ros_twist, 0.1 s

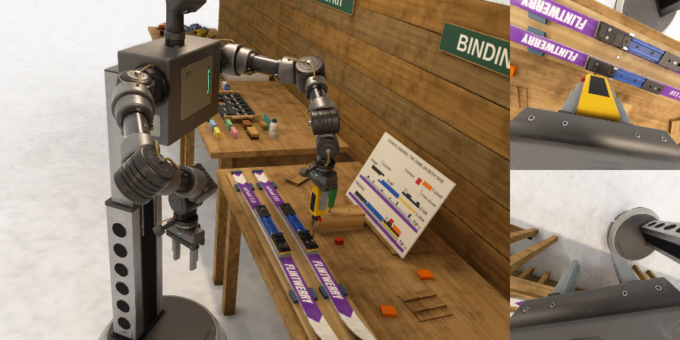R 282 -340 953, 0 0 -100, -95 31 0, 58. L 573 36 1040, 0 1 -100, -70 71 1, 42. Base. Camera 840 -1385 1836, -30 85 -44, 93 37 8

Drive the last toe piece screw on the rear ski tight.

right_twist: {linear: {x: 0.000, y: 0.000, z: 0.000}, angular: {x: 0.00, y: 0.00, z: 0.00}}
right_gripper: {position: 0.058}
left_twist: {linear: {x: 0.001, y: 0.002, z: -0.020}, angular: {x: -0.02, y: 0.00, z: -0.04}}
left_gripper: {position: 0.032}
cmd_vel: {linear: {x: 0.000, y: 0.000}, angular: {z: 0.00}}
